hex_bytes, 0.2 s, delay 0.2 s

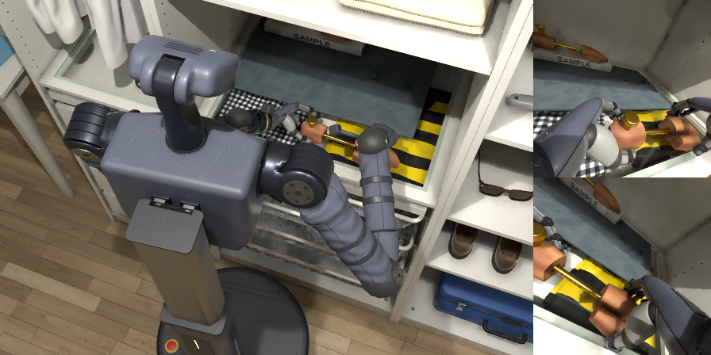R 228 1447 915, -1 100 0, 42 1 91, 80, tips 14 -2 125, 20 93 125, 4 92 126, -13 91 122, -28 89 109. L 69 1445 989, 77 56 -31, -37 0 -93, 52, tips 15 -13 124, 24 -79 126, 6 -81 126, -10 -43 56, -22 -42 51. Base. Camera 2424, -3 86 50, 100 4 0

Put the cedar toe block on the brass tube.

8008008008008008000008007F97F98018217F980081C8057FF82680480081D7F380080080080080080038E8068198018007E58018007F780180080281680481282A800800800
